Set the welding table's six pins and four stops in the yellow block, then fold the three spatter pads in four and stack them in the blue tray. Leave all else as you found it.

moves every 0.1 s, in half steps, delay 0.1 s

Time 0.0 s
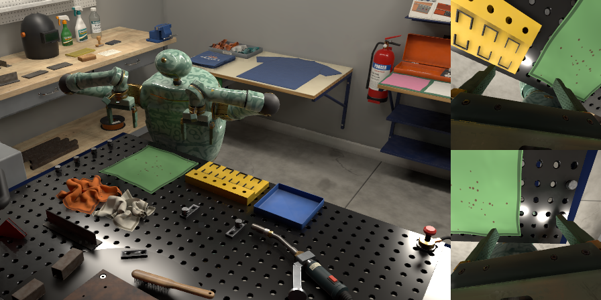C528 R388718720500600500405500532110e325682751 L473720683500600500405500532110e543678686

hold
B501504500
B504514500
L504500500 B507527500
B510540500
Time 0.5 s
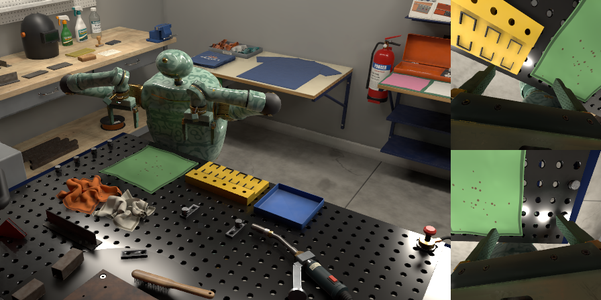C528 R391718718501600500405500532110e327682749 L475720681501600500405501532110e546678684

R504498500 B513550500
L502500499 B515556500
B516558500
B515557501
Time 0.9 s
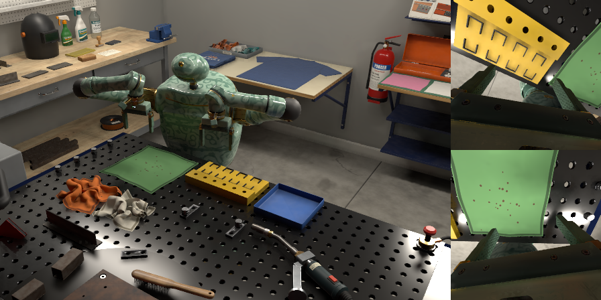C528 R410718705500600500405500532110e345683738 L495720668500600500405500532110e563678673

B514553501
B512544500
B509534500
B506521500
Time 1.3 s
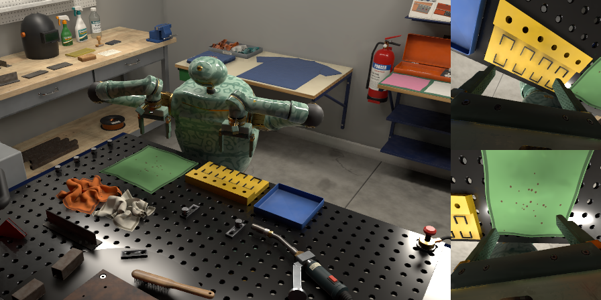C528 R429718693500600501405500532110e364682725 L513720656500600501405500532110e582678660

hold
hold
hold
hold
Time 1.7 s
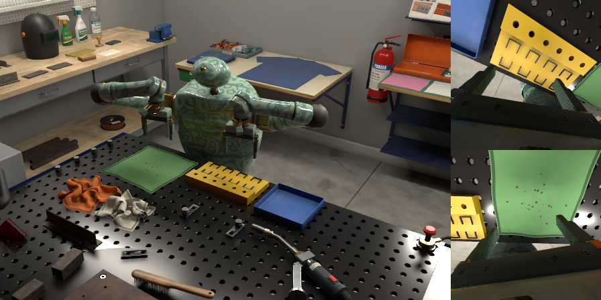C528 R431718691500600500405500532110e368682721 L516720654500600500405500532110e587678657

hold
hold
hold
hold
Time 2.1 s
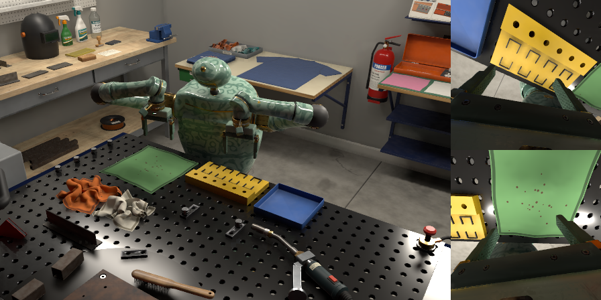C528 R431718691500600500405500532110e368682721 L516720654500600500405500532110e587678657

hold
R494500506500506500460 L501500495500500500460
R485502514500512500460 L499502487500502500460
R477506521500518500461 L498504478500504500460
R471506526500524500500 L499506470500504500476
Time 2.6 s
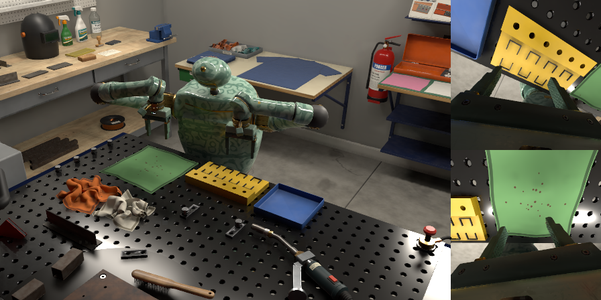C528 R430718692500600500407500536070e367683723 L516721653500600500405500532073e586679657

R466506529500528500500 L499508463500504500500
R461508532500532500500 L498508462
R460510535500534500500 L497508460498504501500
R460508535500534500500 L499508459498506501500
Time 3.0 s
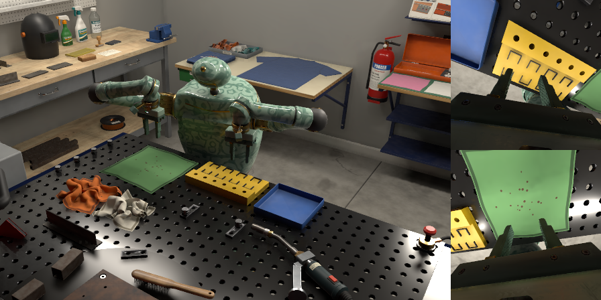C528 R423720698501600500416500554050e362686733 L515722645500600501406500535049e585681655

R459508534501532502500 L499508459
R459508534501532502500 L499510459500504500500
R460508535500532500500 L497510460499506498500
R460508535500532500500 L498508462497506499500
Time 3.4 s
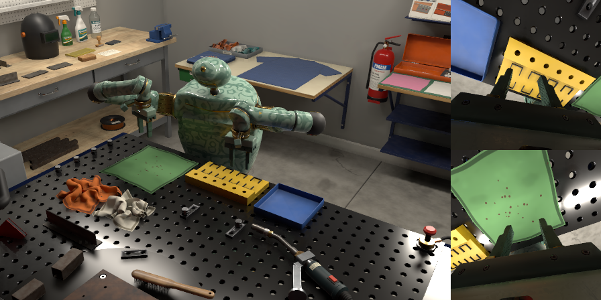C528 R414722705500600500432500573050e358691745 L515725636500600501408500538049e584684653

R462508534501532502500 L500506461498504501500
R462508534501532502500 L500508461498504501500
R461508532500534500500 L499510459498504501500
R459510534500534500500 L497510460500504500500
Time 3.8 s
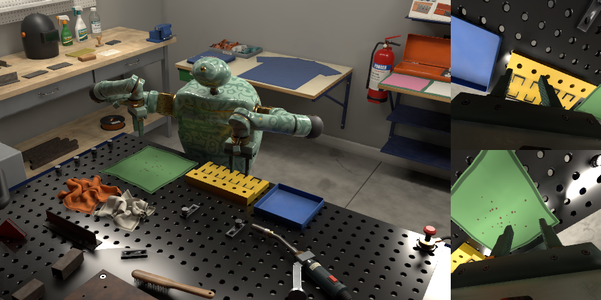C528 R405724713500600500452500587050e356696759 L515727627500600500409500542049e581687651

R460510535501532502500 L497508460500504500500
R460508535501532502500 L499508459498506501500
R462508534501532502500 L499508459
R461508532501532502500 L500508461500504500500
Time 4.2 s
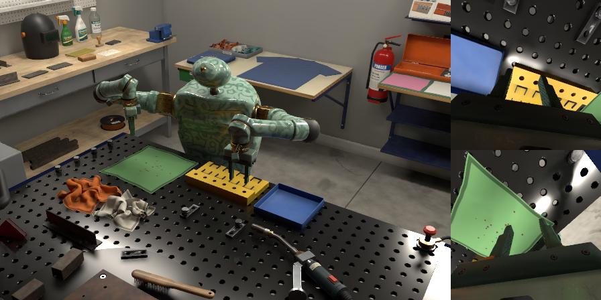C528 R397726720501600500475500597050e357702773 L514729618500600501411500545049e578689648

R459508534500532500500 L500508461500504500500
R459508534500534500500 L499508459497506499500
R460508535501534502500 L499508459e478520487
R462508534501532502500 L497508460498504501500e476520487
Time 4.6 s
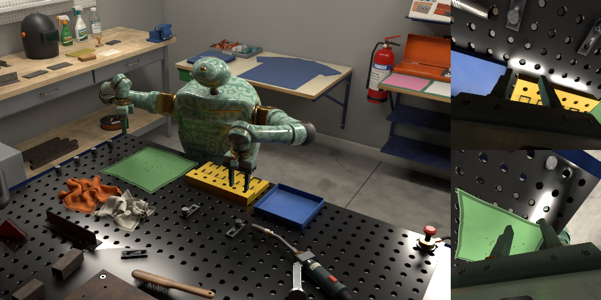C528 R388729727501600500499500600050e360708785 L514731609500600501412500548049e574692646

R461510532501532502500 L499510459500504500500e479512492
R459508534501532502500e528502555 L499508459498506501500e475512489
R460508535501532502500e533494555 L499508459e476512491
R462508534501534502500e532492550 L497510460498504501500
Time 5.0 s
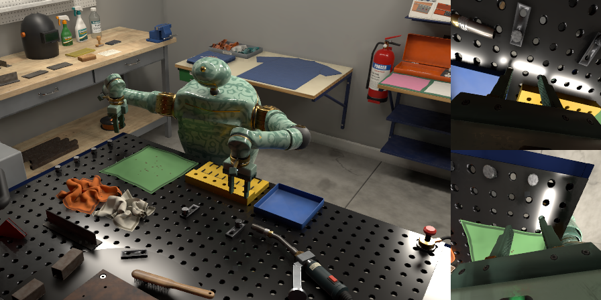C528 R379731734501600500523500597050e365711796 L514733600500600501414500551049e569695644

R463512531500534500500e532496546 L499508459499504498500
R465520530500530500500e532498542 L498508462499506498500
R464536529501524502500e534500541 L499508463498504501500
R465548528499518503500e537504543 L498506466498504501500
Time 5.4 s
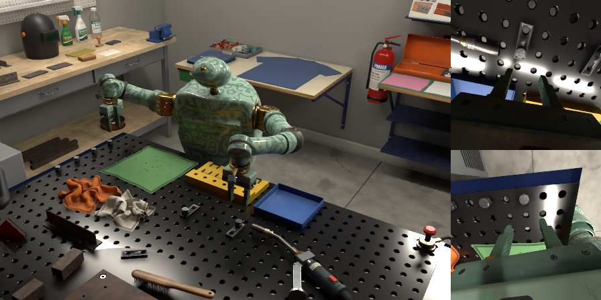C528 R371734741501600500546500589050e372710806 L513735592500600501416500554049e562697642

R473546521498514501500e531500533 L498506473
R482534513500510500500 L499502482
R492520507
L501500497498502501500
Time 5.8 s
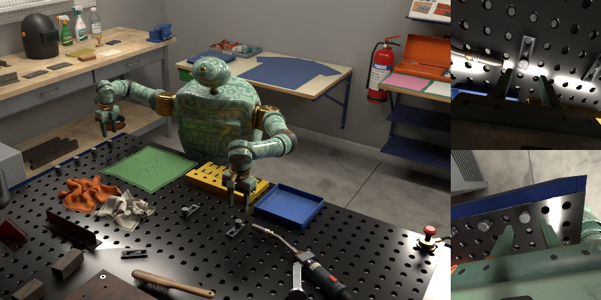C528 R365743745501600500556500583050e378710813 L513736586500600501417500555049e556698641

hold
hold
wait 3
L501496502
hold
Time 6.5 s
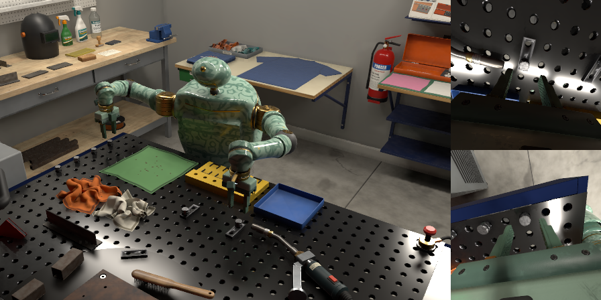C528 R365744745500600500556500583050e379710813 L513737585500600500417500556049e556698641

hold
hold
R500506500498500501490
R500516500
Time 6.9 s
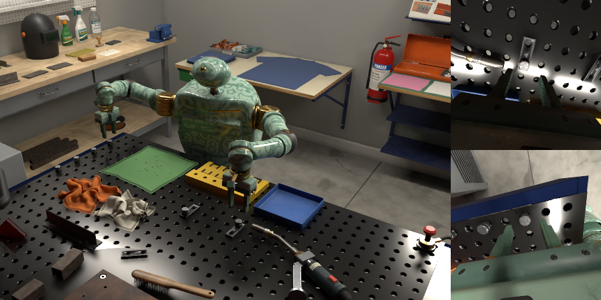C528 R365744745500600500556500583049e379710813 L513736585500600500417500556049e556698641

R500524500
R499528498
R499530498
R500530500
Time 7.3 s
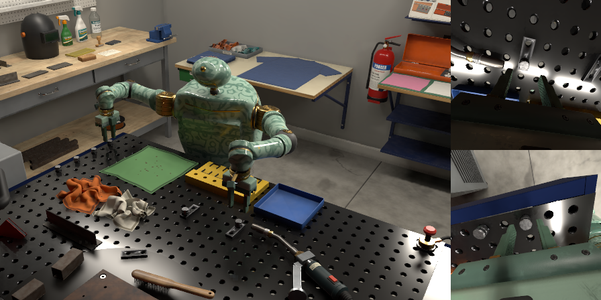C528 R365750745500600500556500583040e379712814 L513736585500600500417500556049e556698641

R501526502e505512504
R501520502e504512502
Re502508499
L500500500
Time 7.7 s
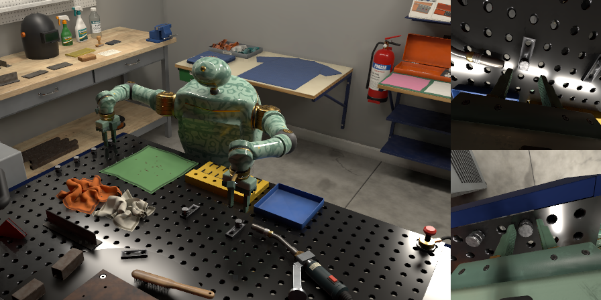C528 R365755745500600500556500583040e380714815 L513736585500600500417500556049e556698641

hold
R501500502500500500472
R501500502
hold
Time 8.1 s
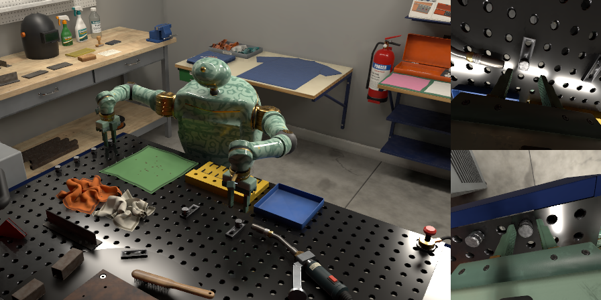C528 R365755745500600500556500583027e380714815 L513736585500600500417500556049e556698641

hold
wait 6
R501490502
R501484502
R500478500
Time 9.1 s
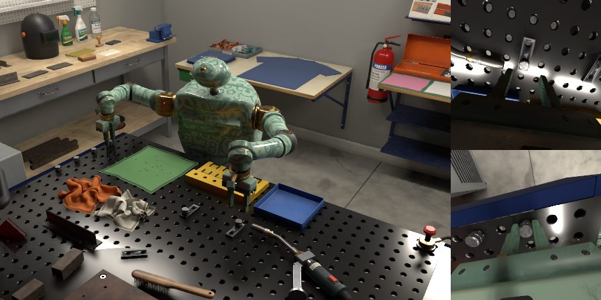C528 R365755745500600500556500583025e380714815 L513736585500600500417500556049e556698641

R500472500
R503466501
R503462501
R500462500
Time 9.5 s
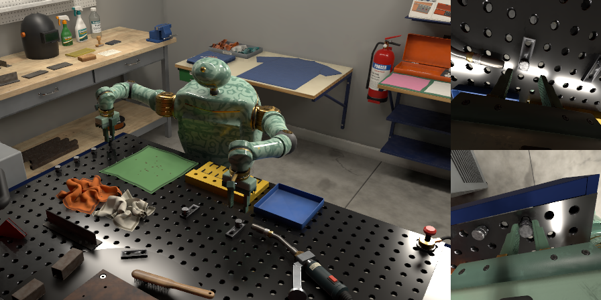C528 R365749745500600499556501583025e380712814 L513736585500600500417500556049e556698641

R500464500e491492493
R500466500
R500468500
R501476502
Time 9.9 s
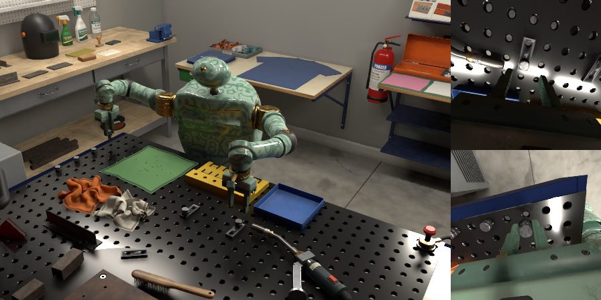C528 R365741745500600499556501583025e378709813 L513736585500600500417500556049e556698641

R501482502
hold
hold
hold
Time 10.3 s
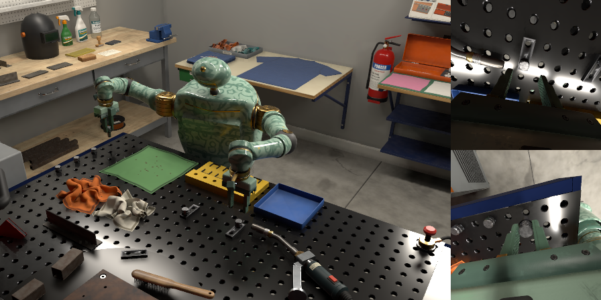C528 R365737745500600499556500583025e377707812 L513736585500600500417500556049e556698641

hold
R511496487
R522496471
R534494452
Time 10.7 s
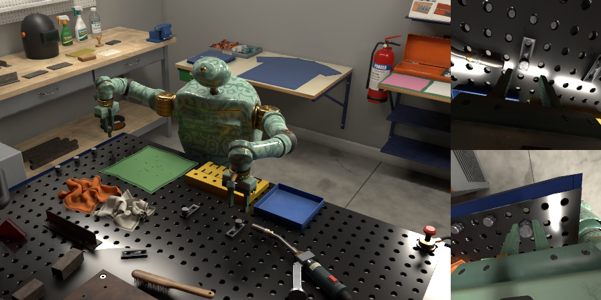C528 R366737743500600500556500583025e377707811 L513736585500600500417500556049e556698641

R543492439e449506435
R551492430
R557492424
R562492421
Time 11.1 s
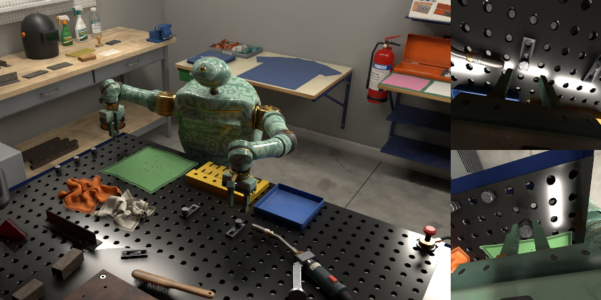C528 R376736729500600500556500583025e366708798 L513736585500600500417500556049e556698641

R565492422
R569492424
R572494429
R577496433
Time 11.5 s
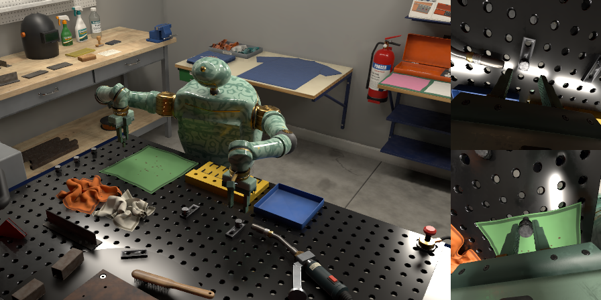C528 R390734713499600501556500583025e357705775 L513736585500600500417500556049e556698641

R581498437
R585498443
R587500446e518490378
R589502449e525492382
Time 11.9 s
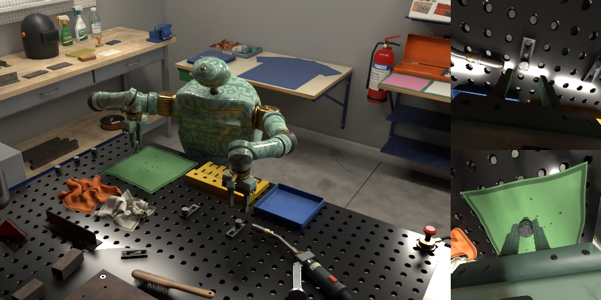C528 R407734700499600501556500583025e355702748 L513736585500600500417500556049e556698641

R590502451
R591502453
R590502451
R590502451
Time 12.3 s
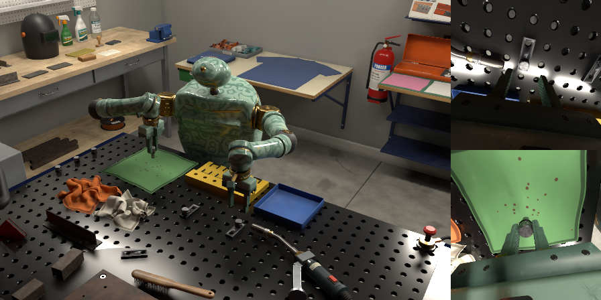C528 R426735689499600501556500583025e363701723 L513736585500600500417500556049e556698641

R591502453
R591502453
R590502451
R590502451
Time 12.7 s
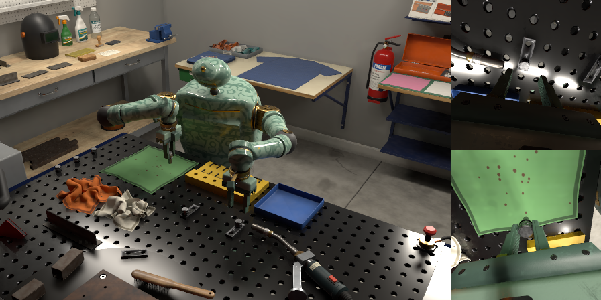C528 R446736679499600501556500583025e377700702 L513736585500600500417500556049e556698641

R588502452e579504441
R583502455
R572502461
R556500469
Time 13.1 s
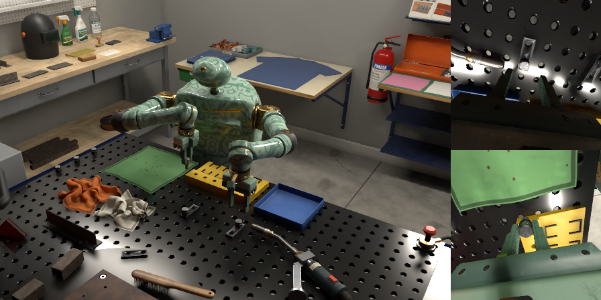C528 R464737669499600501556500583025e395700689 L513736585500600500417500556049e556698641

R540500476
R521500488
R507498496
hold
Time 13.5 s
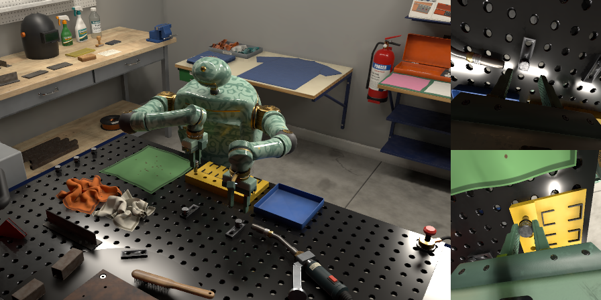C528 R471737665499600501556500583025e404699685 L513736585500600500417500556049e556698641

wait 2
R500502500499498498500
R502506499
R502506499
R501506502
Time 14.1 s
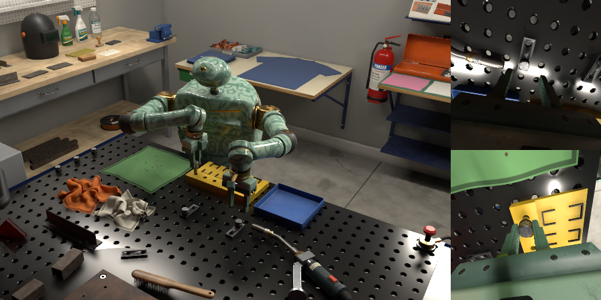C528 R471738665500600500555500583025e403700685 L513736585500600500417500556049e556698641

R501506502
R499504503
R501504502
R501504502
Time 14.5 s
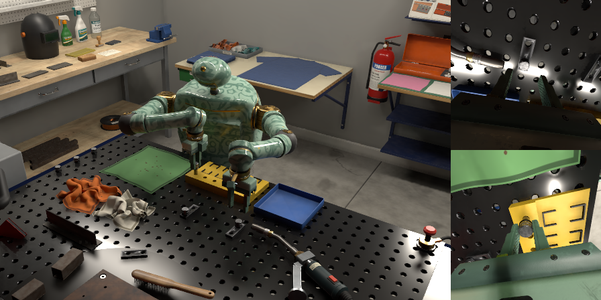C528 R471739665500600500555500583025e403701685 L513736585500600500417500556049e556698641

R501504502
R499504503
R498504501
R500504500
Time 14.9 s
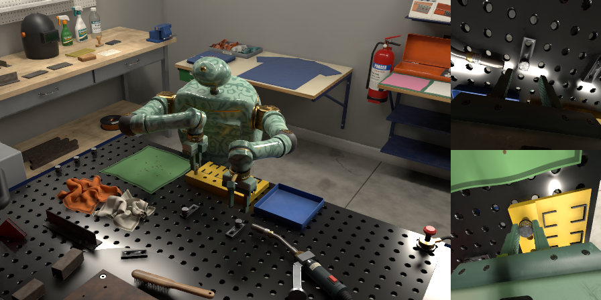C528 R471741665500600500555500583025e403702685 L513736585500600500417500556049e556698641

R501506502
R501508502
R501508502
R501508502
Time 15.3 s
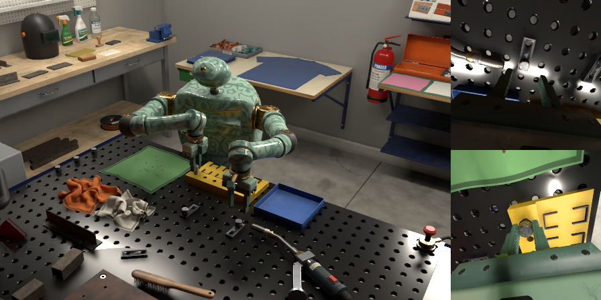C528 R471742665500600500555500583025e403703685 L513736585500600500417500556049e556698641

R501508502
R499508503
R499506503
R501506502
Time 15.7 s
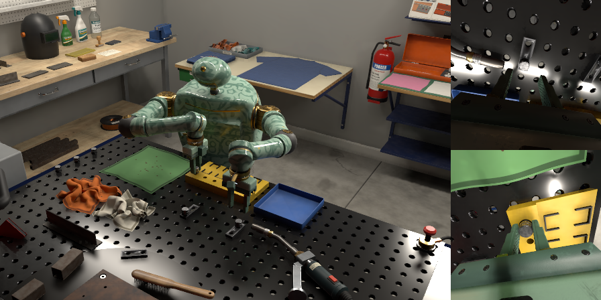C528 R471744665500600500555500583025e403704685 L513736585500600500417500556049e556698641

R500506500
R500504500
R501502502
R501502502
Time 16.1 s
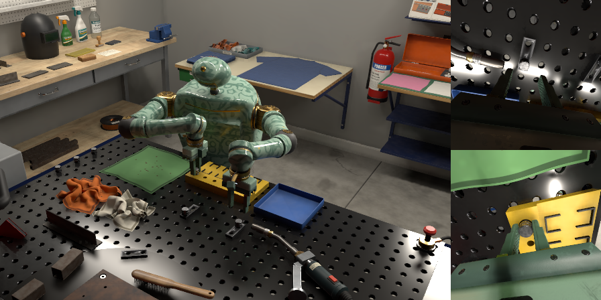C528 R471746665500600500555500583025e403705685 L513736585500600500417500556049e556698641

hold
hold
R501498502
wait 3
R500500500500500500517
hold
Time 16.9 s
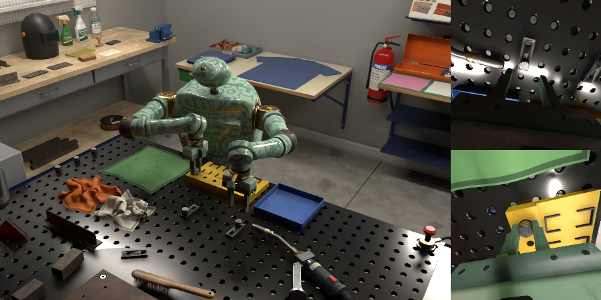C528 R471746665500600500555500583025e403705685 L513736585500600500417500556049e556698641

hold
R499498503
R499492503
R501478502
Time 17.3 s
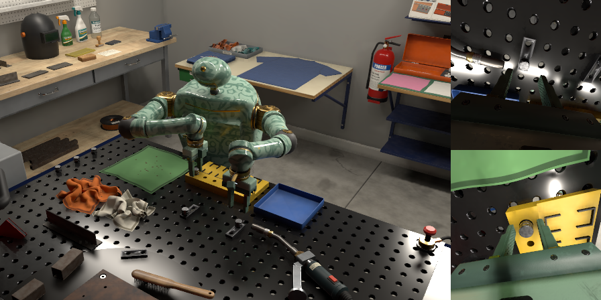C528 R471746665500600500555500583042e403705685 L513736585500600500417500556049e556698641

R498462504
R486444508
R466442518
R439464530
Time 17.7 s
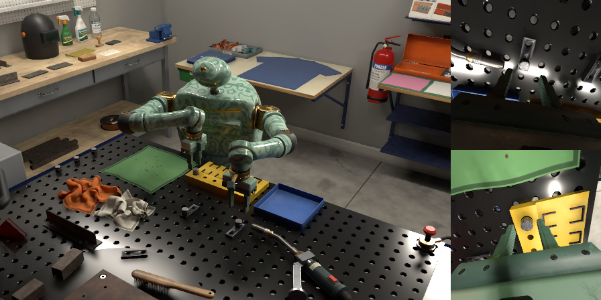C528 R469737666500600500555500583042e402700686 L513736585500600500417500556049e556698641

R418488542
R407498546e413512554
R408500548500502500500
R408504548
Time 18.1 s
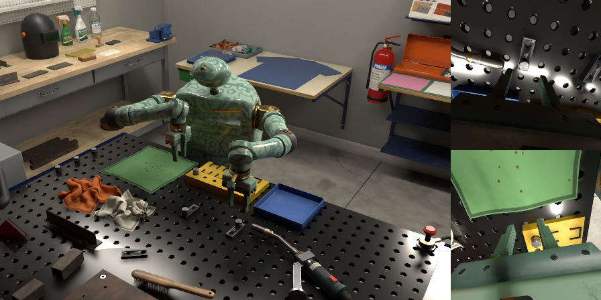C528 R452734674501600499555500583042e387698695 L513736585500600500417500556049e556698641

R408504548
R408502548
R408502545
R408502545
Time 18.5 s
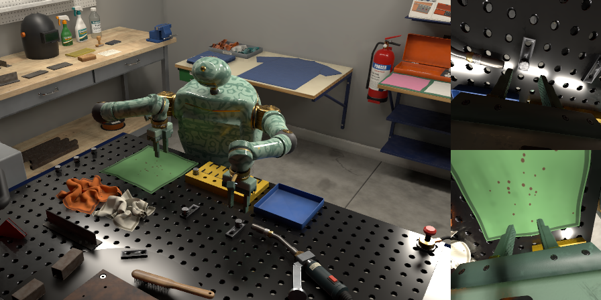C528 R432735684501600499556500583042e370700711 L513736585500600500417500556049e556698641

R408502548
R408502548
R408502548
R407502546
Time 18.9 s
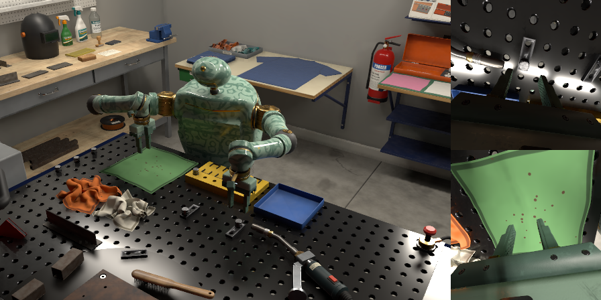C528 R412735694501600499556500583042e358701735 L513736585500600500417500556049e556698641

R407502546
R407502546502500503500
R408502548
R407502546
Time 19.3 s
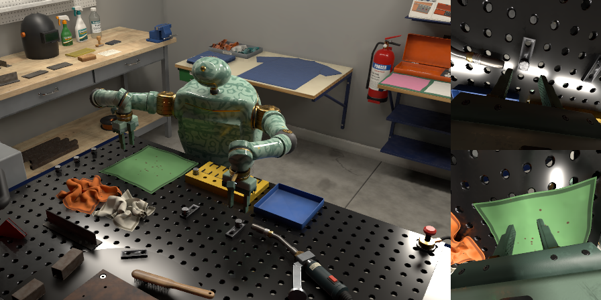C528 R392736703501600499556500583042e355702759 L513736585500600500417500556049e556698641

R408502548
R407502546
R407502546
R407504546
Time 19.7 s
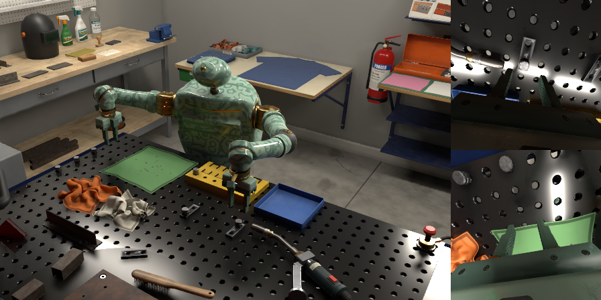C528 R373736713501600499556500583042e358706779 L513736585500600500417500556049e556698641

R411510546503500501500
R421526540
R439536530e513508530
R457536521e510510520
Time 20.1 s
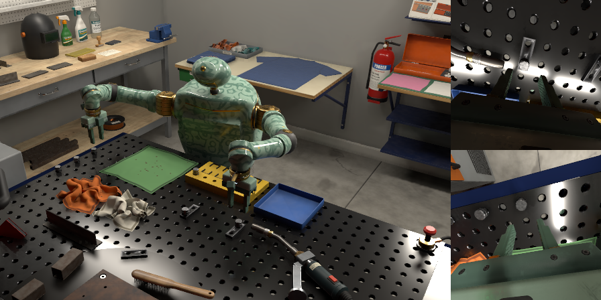C528 R356740722502600500556499583042e362707790 L513736585500600500417500556049e556698641

R471526515
R486514508
R498504504
hold
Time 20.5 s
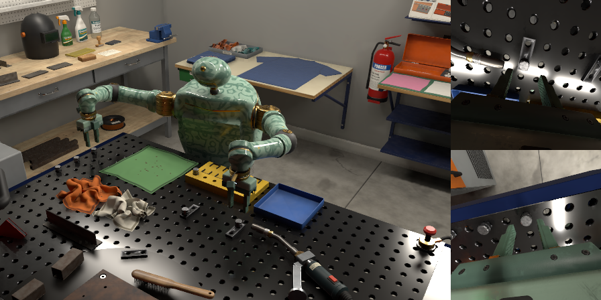C528 R351745724501600500556499583042e363708793 L513736585500600500417500556049e556698641

hold
R501506502501500502497
R503514501501500502497
R503522501
